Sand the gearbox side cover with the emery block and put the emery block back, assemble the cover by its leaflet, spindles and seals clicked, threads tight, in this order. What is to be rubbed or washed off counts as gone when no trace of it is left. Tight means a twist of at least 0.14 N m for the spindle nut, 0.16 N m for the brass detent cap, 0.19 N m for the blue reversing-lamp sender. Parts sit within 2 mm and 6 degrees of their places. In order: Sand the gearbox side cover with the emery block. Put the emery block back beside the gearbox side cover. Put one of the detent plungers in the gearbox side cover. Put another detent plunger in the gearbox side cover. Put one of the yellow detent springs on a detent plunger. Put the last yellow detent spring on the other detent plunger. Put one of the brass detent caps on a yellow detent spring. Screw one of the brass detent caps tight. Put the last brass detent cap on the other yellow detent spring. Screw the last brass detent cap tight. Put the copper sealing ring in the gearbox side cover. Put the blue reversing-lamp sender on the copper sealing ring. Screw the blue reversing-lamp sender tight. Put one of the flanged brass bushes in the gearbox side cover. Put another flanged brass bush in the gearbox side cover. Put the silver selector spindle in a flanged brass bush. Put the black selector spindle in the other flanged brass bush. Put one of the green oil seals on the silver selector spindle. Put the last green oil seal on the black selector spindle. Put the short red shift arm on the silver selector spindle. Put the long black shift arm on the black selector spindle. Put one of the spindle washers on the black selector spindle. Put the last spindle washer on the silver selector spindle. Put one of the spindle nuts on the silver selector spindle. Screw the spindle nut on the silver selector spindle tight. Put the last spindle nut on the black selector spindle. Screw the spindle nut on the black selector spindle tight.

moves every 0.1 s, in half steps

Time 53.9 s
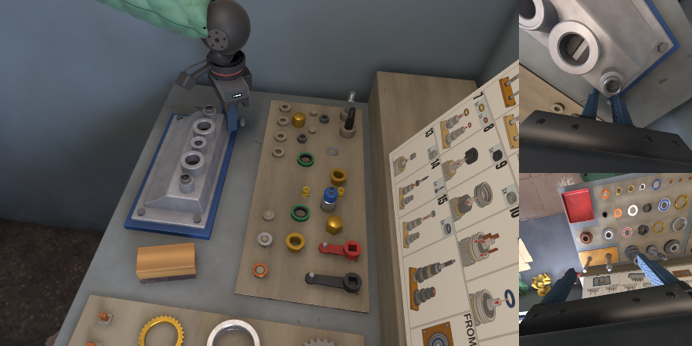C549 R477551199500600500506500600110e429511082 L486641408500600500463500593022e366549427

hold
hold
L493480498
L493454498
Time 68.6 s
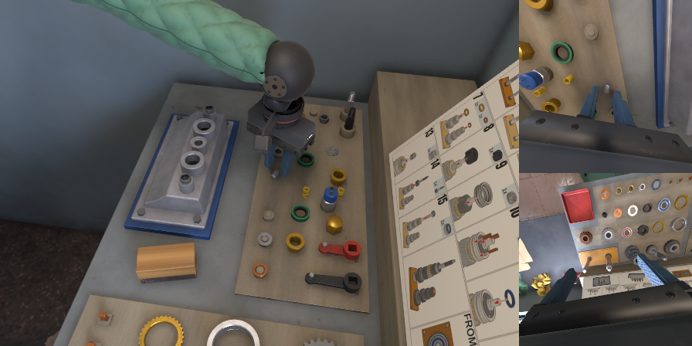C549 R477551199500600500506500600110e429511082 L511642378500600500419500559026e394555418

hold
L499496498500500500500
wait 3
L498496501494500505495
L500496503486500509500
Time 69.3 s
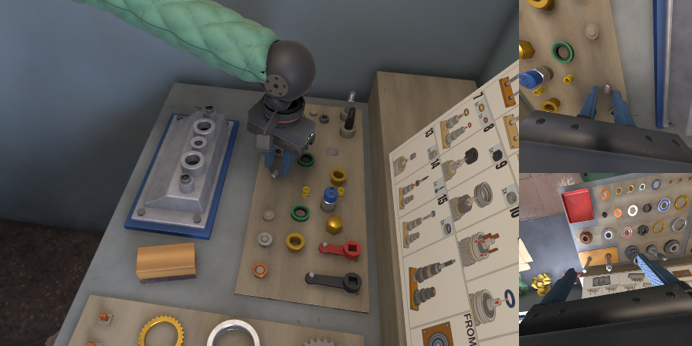C549 R477551199500600500506500600110e429511082 L511641378498600498418500558026e394556418

L501496504480500514500
L501496504476500518500e536506483
L501494507473500520500
L501492507471500519500
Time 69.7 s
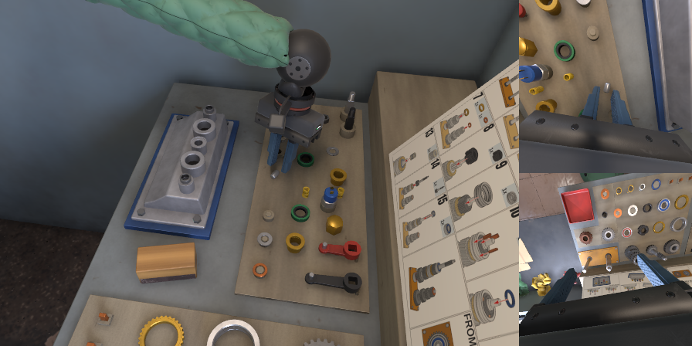C549 R477551199500600500506500600110e429511082 L511641380486597481418500558021e398556416

L502492506471500519500
L502492506471500519500
L502492506473498520500
L502492506474498519500
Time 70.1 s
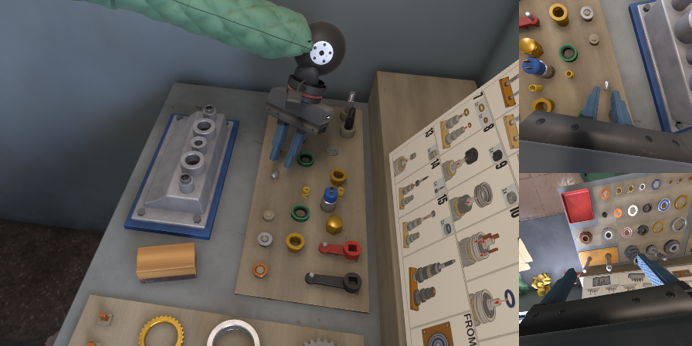C549 R477551199500600500506500600110e429511082 L512641382473588460418500557021e404560413

L501492507473500520500
L501492507474500519500
L500498500479500515500
L495508494485500510500
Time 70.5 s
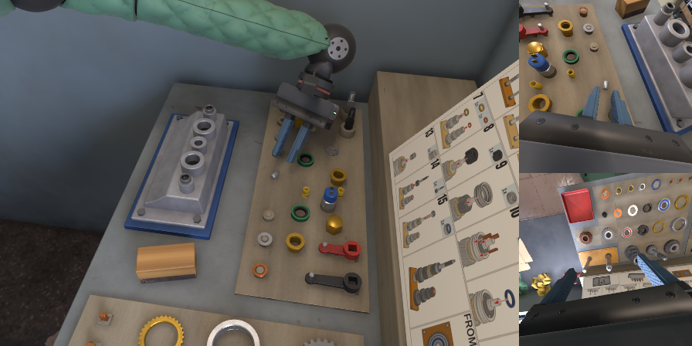C549 R477551199500600500506500600110e429511082 L513640383462574444418500557021e411564408

L490516488492500506500
L486518483
L485516482
L486514486e514506491
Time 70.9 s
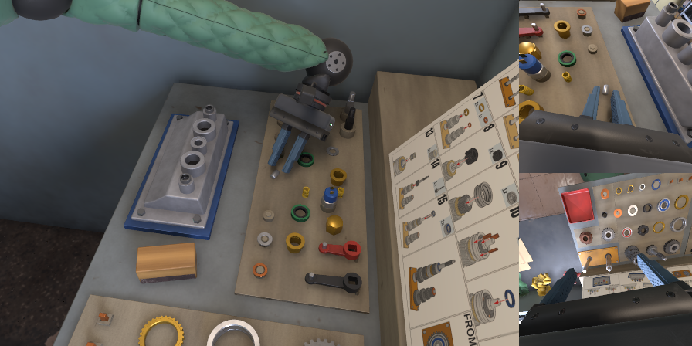C549 R477551199500600500506500600110e429511082 L511645380460571442418500557021e411567408

L492506491
hold
hold
hold
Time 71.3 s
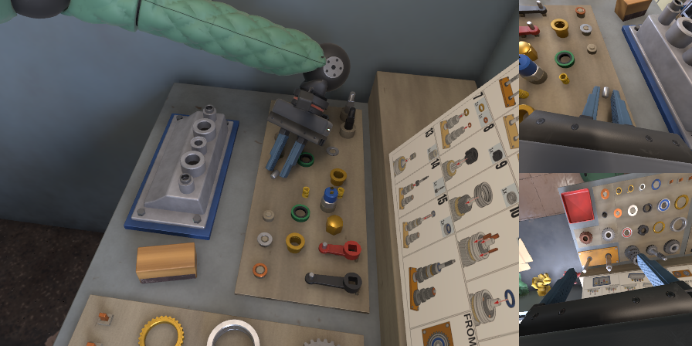C549 R477551199500600500506500600110e429511082 L510646379460571442418500557021e411566408

L499496498500500500495
hold
L496494498500500500495
hold
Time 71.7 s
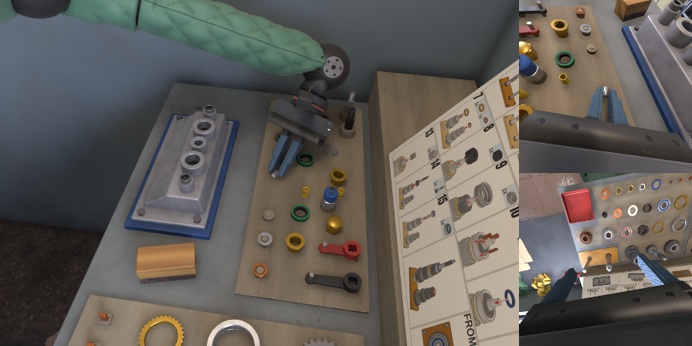C549 R477551199500600500506500600110e429511082 L510646379459571442418500557012e411566408

L499496498502500499497
hold
L497492497500500500497
L496474498502500499500
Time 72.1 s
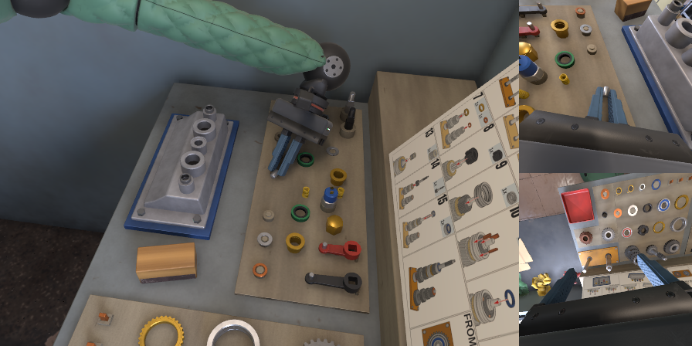C549 R477551199500600500506500600110e429511082 L510645379460571442418500557011e411566408

L497456500506500495500
L497460497515500487500
L496480495524500482500
L496492495530500480500
